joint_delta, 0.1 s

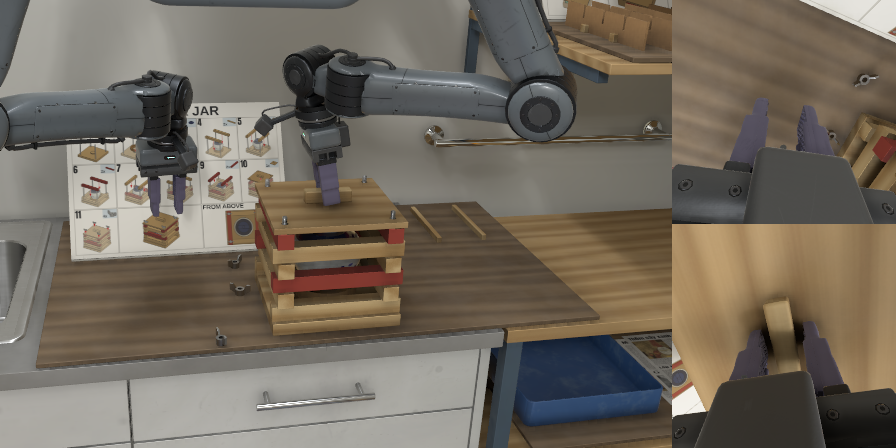R joints -5 35 -63 129 24 -105 128, 197 -137 213, 2 -17 -99, -100 -9 0, 36. L joints -13 25 -46 117 31 -86 35, 279 134 160, 17 5 -99, 26 -97 0, 30. Torso joints 772. Base. Camera -1067 40 680, 91 -14 -38, -14 -99 4

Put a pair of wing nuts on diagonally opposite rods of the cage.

R512505498535493463511500 L485490513496470518456500 B500500500
